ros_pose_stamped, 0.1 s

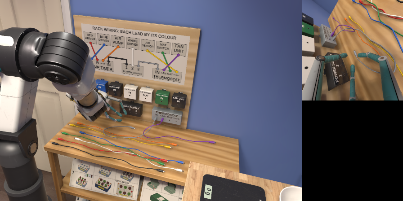R 621 -180 840, 15 -69 -71, -15 69 -71, 41, tips 0 -27 200, 24 14 200, -23 13 199. Base. Camera -521 -507 1629, 86 12 -50, 17 -99 4
pose: {position: {x: 0.6211, y: -0.1802, z: 0.8396}, orientation: {x: -0.099, y: 0.918, z: -0.382, w: 0.039}}
gripper: {position: 0.0411}
thumb: {thumb_x: 0.0000, thumb_y: -0.0267, thumb_z: 0.1997}
index: {index_x: 0.0236, index_y: 0.0136, index_z: 0.1998}
middle: {middle_x: -0.0233, middle_y: 0.0135, middle_z: 0.1993}
base: {forward: 0.0000, left: 0.0000, turn_left: 0.000}

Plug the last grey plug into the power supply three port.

pose: {position: {x: 0.6233, y: -0.1955, z: 0.8378}, orientation: {x: -0.070, y: 0.912, z: -0.403, w: 0.032}}
gripper: {position: 0.0410}
thumb: {thumb_x: 0.0000, thumb_y: -0.0263, thumb_z: 0.1998}
index: {index_x: 0.0242, index_y: 0.0140, index_z: 0.1997}
middle: {middle_x: -0.0236, middle_y: 0.0136, middle_z: 0.1993}
base: {forward: 0.0001, left: 0.0001, turn_left: 0.000}
